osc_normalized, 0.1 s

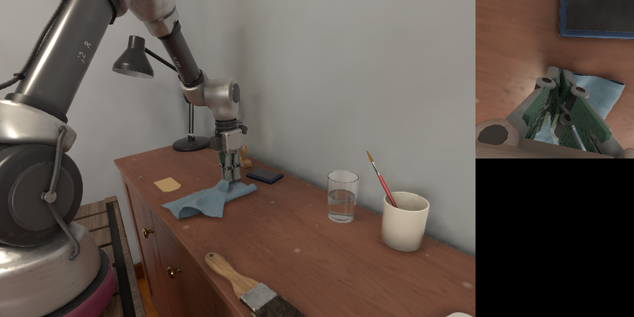R 706 244 831, 1 0 -100, 13 -99 0, 2. Camera 385 -529 1208, 38 85 -36, 90 -44 -8

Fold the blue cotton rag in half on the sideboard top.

[-0.004, -0.002, -0.006, 0.000, 0.000, 0.000, 0.99]
